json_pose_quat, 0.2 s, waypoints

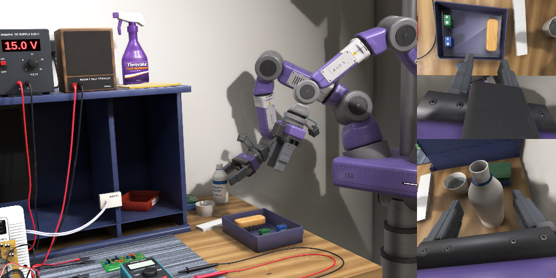R 349 -493 85, 86 -27 -43, -29 -96 0, 82. L 486 -170 197, 34 -25 -91, -46 -88 8, 42. Camera 1583 648 494, -70 -69 -16, -70 72 -4
{"right": {"position": [0.349, -0.493, 0.085], "rotation": [0.081, 0.835, -0.124, 0.530], "gripper": 0.082}, "left": {"position": [0.486, -0.170, 0.197], "rotation": [0.087, 0.950, -0.224, 0.197], "gripper": 0.042}}

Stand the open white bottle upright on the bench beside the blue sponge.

{"right": {"position": [0.320, -0.484, 0.105], "rotation": [0.077, 0.851, -0.127, 0.504]}}
